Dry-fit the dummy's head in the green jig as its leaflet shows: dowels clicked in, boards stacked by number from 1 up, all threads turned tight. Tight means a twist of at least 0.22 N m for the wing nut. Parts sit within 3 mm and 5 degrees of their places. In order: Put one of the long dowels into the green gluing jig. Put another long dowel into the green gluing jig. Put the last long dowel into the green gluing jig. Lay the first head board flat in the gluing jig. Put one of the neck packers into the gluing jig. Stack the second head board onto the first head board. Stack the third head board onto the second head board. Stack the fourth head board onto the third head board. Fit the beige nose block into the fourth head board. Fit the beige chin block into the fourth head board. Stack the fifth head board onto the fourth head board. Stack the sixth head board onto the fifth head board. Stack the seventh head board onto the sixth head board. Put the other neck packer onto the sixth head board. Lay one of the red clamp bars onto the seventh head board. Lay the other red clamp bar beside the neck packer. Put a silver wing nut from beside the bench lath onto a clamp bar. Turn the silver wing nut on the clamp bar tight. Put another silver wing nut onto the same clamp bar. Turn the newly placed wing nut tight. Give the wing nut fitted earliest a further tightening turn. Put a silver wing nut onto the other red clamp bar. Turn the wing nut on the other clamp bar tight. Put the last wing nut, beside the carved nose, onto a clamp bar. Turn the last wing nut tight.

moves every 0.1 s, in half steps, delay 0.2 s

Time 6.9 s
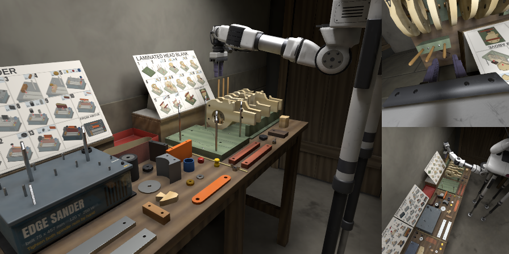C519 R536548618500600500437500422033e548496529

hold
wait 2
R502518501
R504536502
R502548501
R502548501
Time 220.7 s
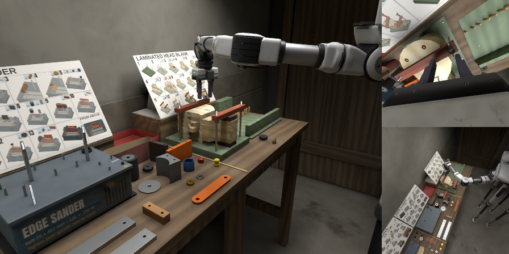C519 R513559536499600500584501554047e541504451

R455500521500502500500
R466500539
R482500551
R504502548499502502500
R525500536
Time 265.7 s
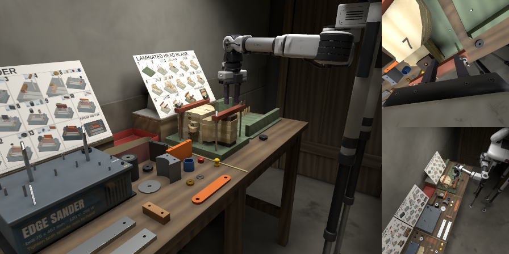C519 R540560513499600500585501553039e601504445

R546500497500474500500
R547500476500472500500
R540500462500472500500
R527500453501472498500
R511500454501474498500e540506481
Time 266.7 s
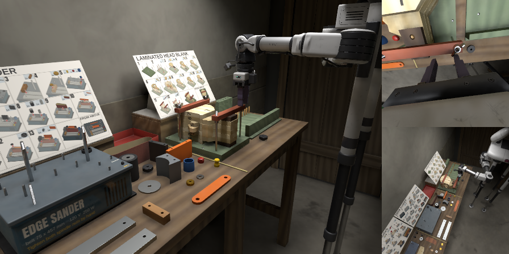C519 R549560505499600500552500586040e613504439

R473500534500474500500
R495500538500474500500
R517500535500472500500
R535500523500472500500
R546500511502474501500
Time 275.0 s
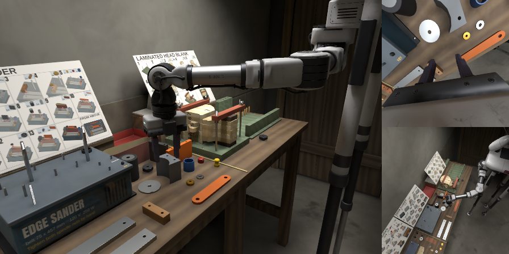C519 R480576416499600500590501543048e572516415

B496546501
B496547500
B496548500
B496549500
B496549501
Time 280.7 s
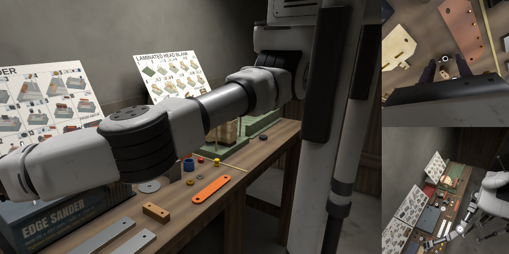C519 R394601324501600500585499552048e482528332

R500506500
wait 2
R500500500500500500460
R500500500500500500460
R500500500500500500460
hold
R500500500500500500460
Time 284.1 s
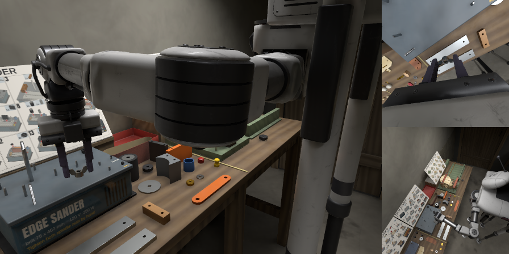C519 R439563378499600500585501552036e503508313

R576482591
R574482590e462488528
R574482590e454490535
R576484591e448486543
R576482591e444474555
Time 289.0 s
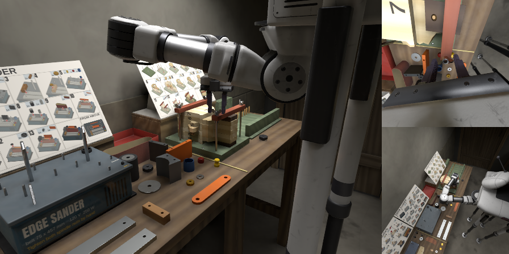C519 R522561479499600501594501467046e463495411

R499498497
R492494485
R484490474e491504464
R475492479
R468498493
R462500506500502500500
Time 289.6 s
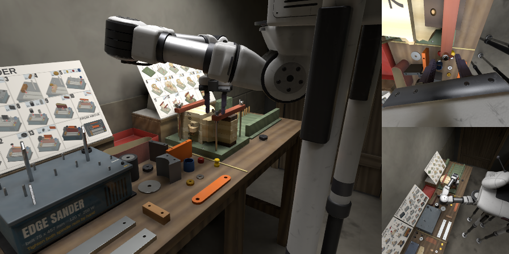C519 R520560477499600501594501466046e463495407

R459500511
R466500524
R479500539
R500500549500502500500
R520500550
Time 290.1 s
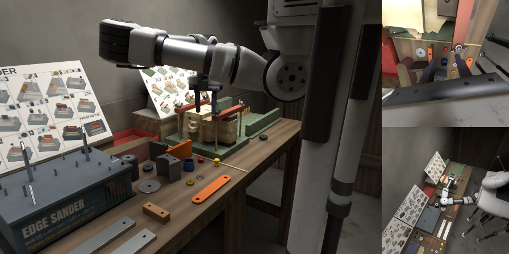C519 R511560478499600501594501465046e462497402

R534500539
R542500518502502501500
R541500493
R534500472
R517500455
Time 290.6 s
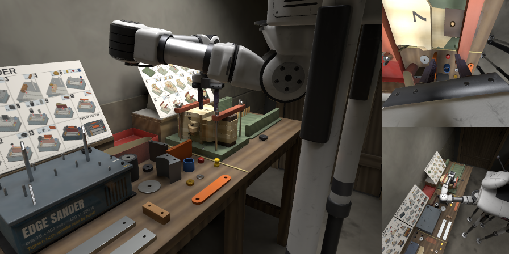C519 R516560488499600500593501464046e464496414

R497500447500502500500
R474500454
R461500465
R457500492498502499500
R461500516
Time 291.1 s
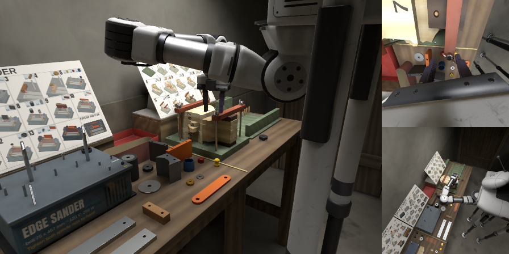C519 R518560478499600501593502463046e462495406

R473500538
R490500548
R513500551
R530500544502502501500
R541500525
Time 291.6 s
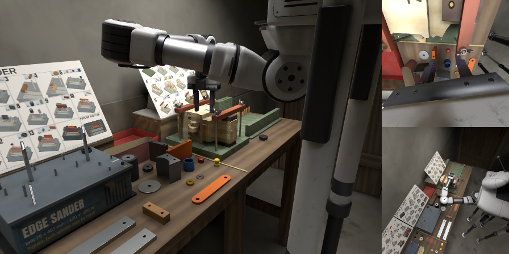C519 R510560482500600500592500462047e462496406

R544500501500502500500
R536500477
R522500460
R500500449500502500500
R482498451e485506444
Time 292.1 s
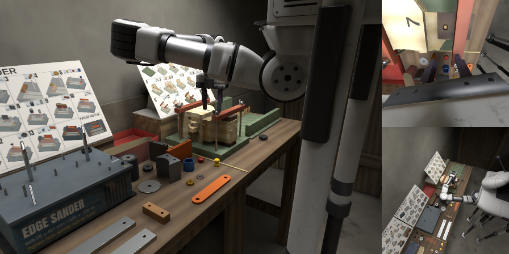C519 R519560486499600500592501460046e464496414

R464500465e488510447
R457500483
R459500511500502500500
R469500532
R486500547
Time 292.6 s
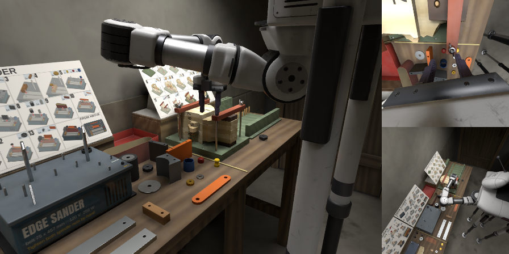C519 R514560477499600501591501459047e462497403

R508500553
R527500544500502500500
R541500531
R544500506
R539500484
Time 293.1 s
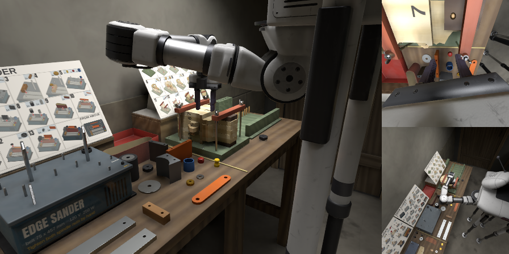C519 R513560487499600500591501458046e463497411

R522500464500502500500
R504500455
R496500467
hold
hold
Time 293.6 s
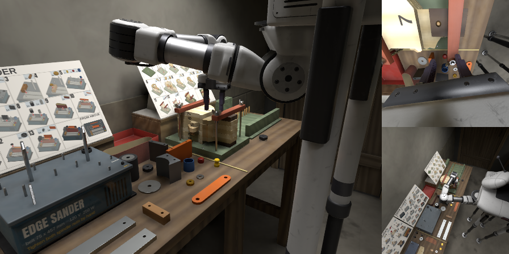C519 R520560483499600501590501457046e464496412

hold
R508504493
R516508490500500500460
R515508492500500500460
R508504497500500500460
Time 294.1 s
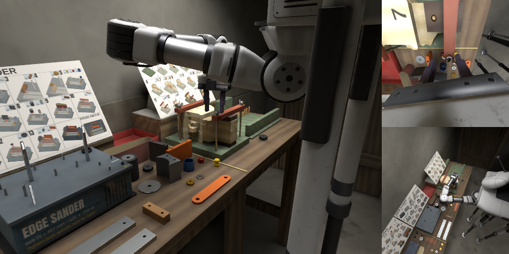C519 R520560480499600500590501457046e463496410

R502500501500500500460
R500500500500500500472
hold
R500500500500508500500
R499500502500544500500
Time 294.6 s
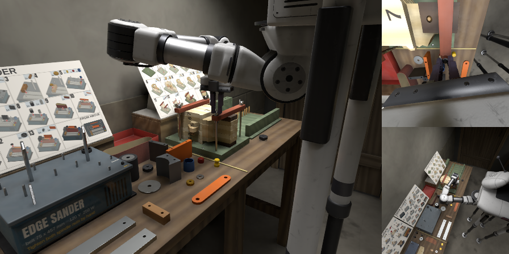C519 R522561479499600500590501457014e463496411

R499500502500584500500
R499500502500606500500
R499500502500610500500
R499500502499612502500e495524502
R499500502499612502500
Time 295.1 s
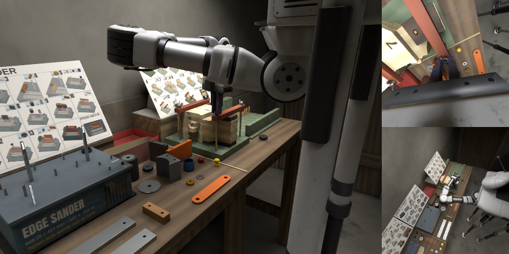C519 R522561479499600500553501415014e463499411

R499500502499612502500
R499500502500608500500
R499500502500592500500
R499500502500570500500
R499500502500540500500
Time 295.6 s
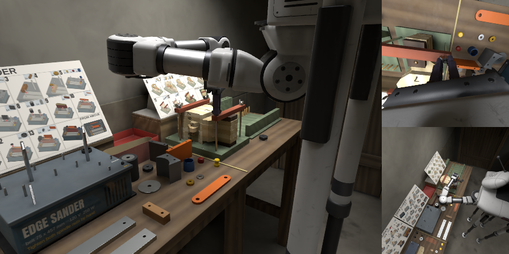C519 R522561479499600500462500408014e462504411

hold
hold
hold
R499500502502546501500
R499500502502586501500
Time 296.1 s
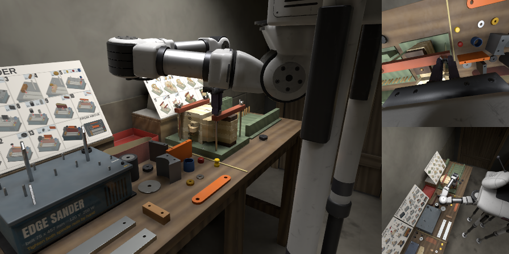C519 R522561479499600500441500420014e462505412

R499500502500572500500e499516502
R499500502500530500500
hold
hold
R499500502500538500500
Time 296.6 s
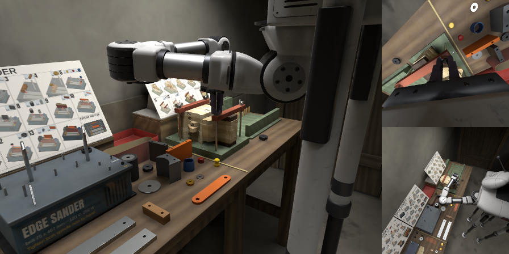C519 R522561479499600500413500450014e462508412

R499500502500566500500
R499500502502556501500
hold
hold
hold
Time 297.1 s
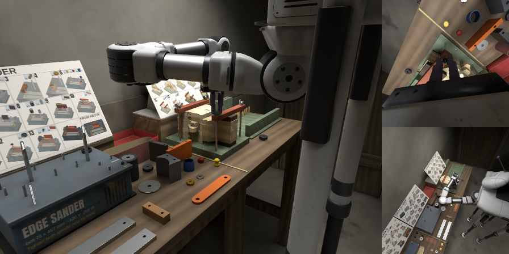C519 R522561479500600501402500479014e462509412

R499500502499504502530
hold
hold
R500500500
hold
hold
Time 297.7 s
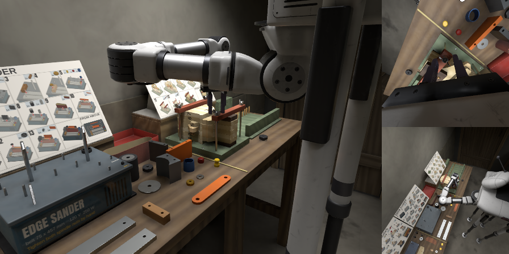C519 R522561480499600500402499480043e462508412

R500488500
R499466497
R490448484500500500512
R477446460
R465452439500500500515
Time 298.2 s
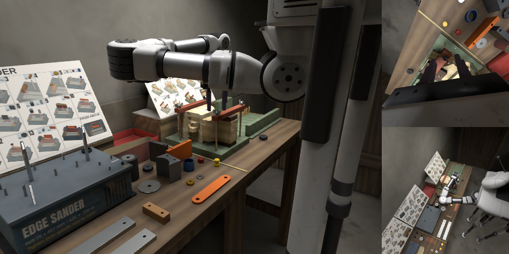C519 R521557479499600500402499481044e462507412

R457458428
R456460425e495468391
R456462425e503462388
R462466432
R470474447
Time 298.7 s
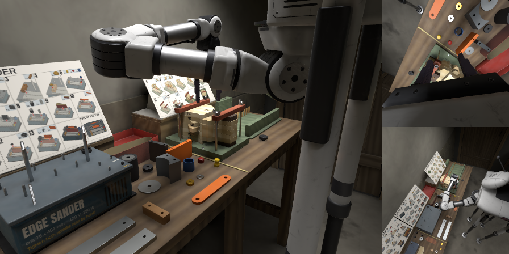C519 R512545463499600501402499481059e460502393

R482486469
R491494487
R497498496500500500500
R500500500
hold
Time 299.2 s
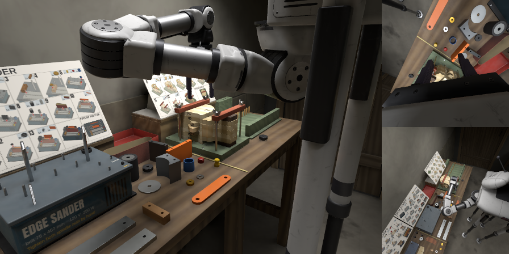C519 R507540453499600501402499481059e461499377

hold
hold
hold
hold
hold
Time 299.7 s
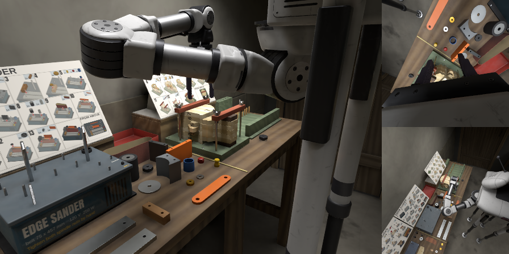C519 R507540453499600501402499481059e461499377

hold
hold
hold
hold
hold
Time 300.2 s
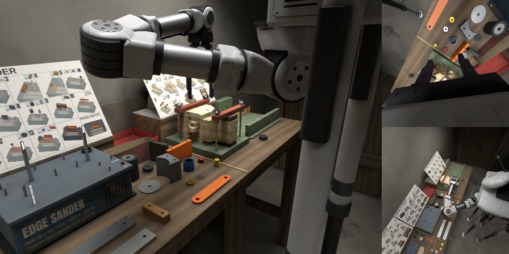C519 R507541453499600501402499481059e461499377

done
